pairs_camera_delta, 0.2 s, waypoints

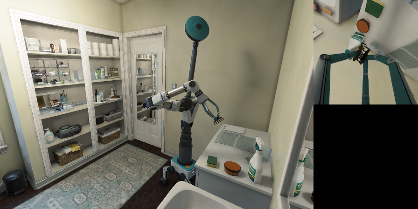R 442 96 1095, 54 81 -22, 54 -13 83, 17, tips 0 -32 199, 6 2 200, -5 3 199. Base. Camera 703, 0 -97 -26

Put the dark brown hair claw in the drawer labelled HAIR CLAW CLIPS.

position x=-21 y=-26 z=-14 rotation rx=+0.1 ry=+9.6 rz=-2.3 grip=-15 thumb thumb_x=+0 thumb_y=+5 thumb_z=+0 index index_x=-2 index_y=-3 index_z=-1 middle middle_x=+2 middle_y=-3 middle_z=-1
